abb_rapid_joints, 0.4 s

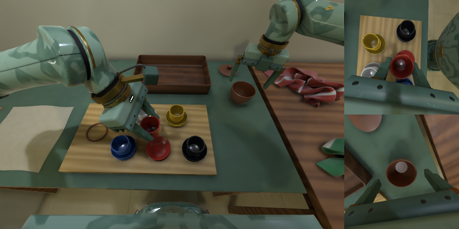R joints 111 48 -98 91 -118 106 -151, 565 -281 102, -1 0 -100, -34 -94 0, 110. L joints 93 41 -72 135 122 -93 19, 358 54 134, -7 -43 -90, -98 19 -1, 51. Torso joints 217. Base. Head 0 56. Camera 192 0 437, 56 0 -83, 0 -100 0
T_ROB_R: MoveAbsJ [111.3,48.1,-98.0,90.9,-118.4,106.3,-151.4], vmax, fine, tool0;
T_ROB_R: g_MoveTo 110.0;
T_ROB_L: MoveAbsJ [92.5,40.9,-71.9,134.5,122.4,-93.0,19.3], vmax, fine, tool0;
T_ROB_L: g_MoveTo 51.0;
Set_torso [216.8];
Set_base [0.0,0.0,0.0];
Set_head [0.0,56.1];

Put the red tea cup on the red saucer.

T_ROB_L: MoveAbsJ [88.0,38.7,-74.3,136.5,116.9,-91.8,17.7], vmax, fine, tool0;
T_ROB_L: g_MoveTo 47.2;
Set_base [0.2,0.0,0.0];
